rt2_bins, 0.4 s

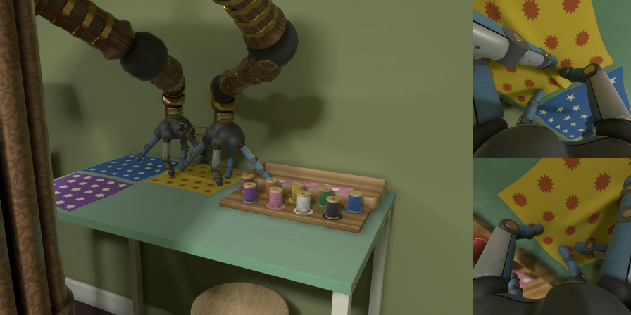R 771 35 798, 0 0 -100, 99 14 0, 50, tips 0 -36 178, 143 0 160, 0 33 177, -144 0 159. L 781 222 799, 0 0 -100, -99 -14 0, 52, tips 0 33 180, 146 0 158, -1 -39 179, -146 0 158. Base. Camera -404 -599 1232, 86 43 -27, 45 -89 0

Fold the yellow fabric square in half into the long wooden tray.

0 127 128 129 128 129 128 202 128 125 129 128 128 128 128 129 129 128 128 127 129 128 130 128 128 128 199 128 123 128 128 128 128 128 128 128 128 128 128 128 128 128
